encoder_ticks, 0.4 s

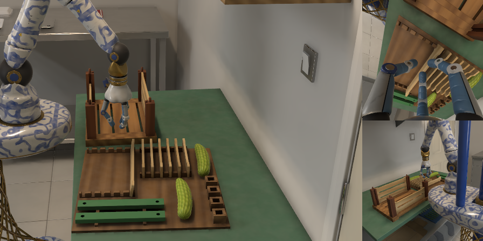R joints -2 16 -19 125 9 41 -20, 400 -93 148, -2 1 -100, 100 -6 -2, 25, tips 0 -21 146, 18 10 146, -18 10 146. Torso joints 572. Base. Camera 345 -1760 956, 15 89 -43, 99 -15 2
2028,2232,1828,3474,2145,2512,1823,25,0,-21,146,18,10,146,-18,10,146,572,0,0,2048

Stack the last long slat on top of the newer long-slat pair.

2163,2360,1838,3371,2203,2488,1673,25,0,-20,146,18,11,147,-18,11,146,572,0,0,2048
